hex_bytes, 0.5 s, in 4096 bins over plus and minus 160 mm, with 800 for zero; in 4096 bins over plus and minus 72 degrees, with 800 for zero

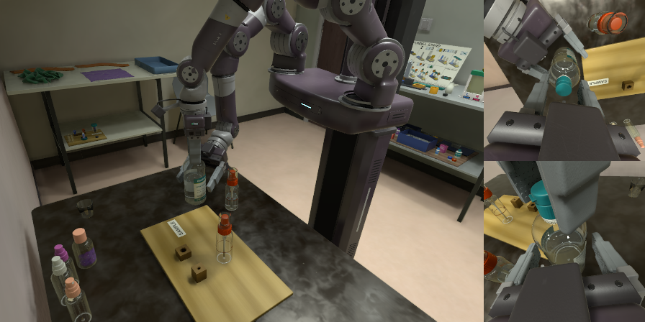R -115 472 725, -37 41 -83, -91 -1 41, 90. L -115 382 726, -1 100 0, 23 0 -97, 50. Base. Camera 537, 2 48 88, 100 -4 0

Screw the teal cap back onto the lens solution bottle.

80B8046188008008000BC7F87FE60680080080076F800800800
